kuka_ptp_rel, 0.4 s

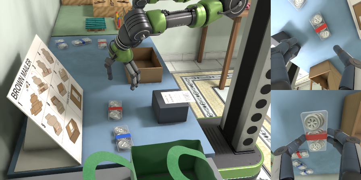R joints -11 9 82 -40 -97 -78, 525 -209 908, 5 -2 -100, 4 100 -1, 48, tips 0 -31 145, 12 33 147, -12 33 147. L joints 17 26 62 36 -71 115, 648 329 937, -4 -3 -100, 75 -66 -1, 90, tips 0 54 146, 12 -53 147, -12 -53 147. Torso joints 784. Base. Camera 722 1138 1416, -13 -83 -54, -99 14 2

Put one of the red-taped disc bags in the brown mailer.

R: PTP_REL {A1 -11.34, A2 3.74, A3 -2.24, A4 1.14, A5 -7.04, A6 8.15}
R: GRIP(32.5)
L: PTP_REL {A1 -1.57, A2 -0.13, A3 0.65, A4 -12.40, A5 12.63, A6 30.73}
L: GRIP(90.5)
